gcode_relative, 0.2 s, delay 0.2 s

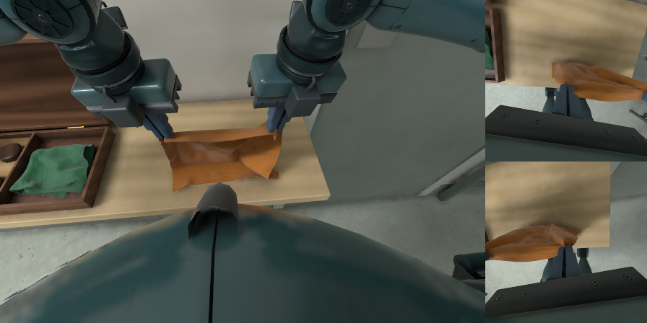R 362 -85 1035, 17 11 -98, 12 -99 -9, 3. L 363 101 1035, 18 -11 -98, -11 -99 9, 2. Base. Head -5 55. Camera 101 -6 1305, 57 -5 -82, -9 -100 0

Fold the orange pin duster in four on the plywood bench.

T1 G91 G1 X12.3 Y0.8 Z-9.9 A-0.8 B0.2 C0.0 S5.8
T2 G91 G1 X12.0 Y0.2 Z-9.9 A0.4 B0.0 C0.1 S0.0
